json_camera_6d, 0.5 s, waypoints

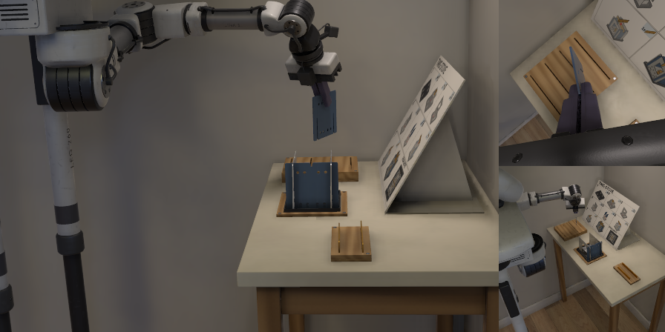R 171 -149 1884, 32 72 61, 83 10 -55, 2. Base. Camera 495, -5 -97 -24
{"arm": {"position": [0.171, -0.149, 1.884], "rotation": [0.460, -0.683, 0.568, 0.828, 0.098, -0.552], "gripper": 0.002}, "base": [0.000, 0.000, 0.000]}

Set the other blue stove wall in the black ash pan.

{"arm": {"position": [0.151, -0.143, 1.810], "rotation": [0.770, -0.602, 0.209, 0.397, 0.196, -0.896], "gripper": 0.000}, "base": [0.000, 0.000, 0.000]}
